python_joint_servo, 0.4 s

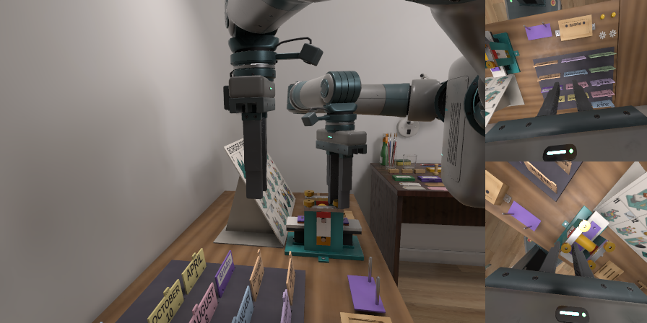R joints 93 4 -86 125 -85 92 -98, 354 69 139, 0 0 -100, 64 -77 0, 31. L joints 125 66 -108 126 -71 93 -111, 450 349 238, 0 -1 -100, -18 98 -1, 33. Torso joints 664. Camera 281 793 363, 39 -90 -17, -92 -39 -3
right.servo_j([1.629, 0.069, -1.499, 2.188, -1.482, 1.600, -1.719])
right.gripper.move(0.031)
left.servo_j([2.180, 1.150, -1.886, 2.198, -1.237, 1.622, -1.941])
left.gripper.move(0.033)
torso.move(0.664)

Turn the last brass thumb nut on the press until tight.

right.servo_j([1.601, 0.067, -1.471, 2.189, -1.490, 1.635, -2.736])
left.servo_j([2.182, 1.149, -1.884, 2.196, -1.234, 1.625, -1.941])
torso.move(0.663)
